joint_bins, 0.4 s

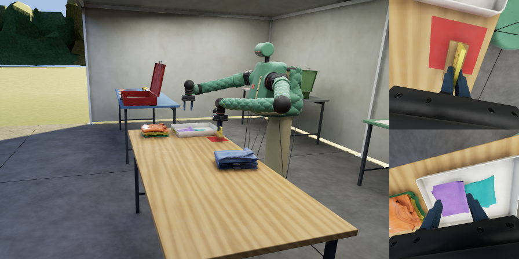R joints 71 36 -70 107 -105 101 157, 752 -95 190, 3 0 -100, -100 2 -3, 51. L joints 72 60 -87 126 74 -84 -27, 599 253 86, 0 0 -100, -100 6 0, 6. Torso joints 679. Base. Camera 1480 2219 644, -31 -91 -25, -95 32 3

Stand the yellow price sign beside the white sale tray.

128 128 128 128 128 128 128 118 130 117 126 126 128 125 144 13 127 128 128 128
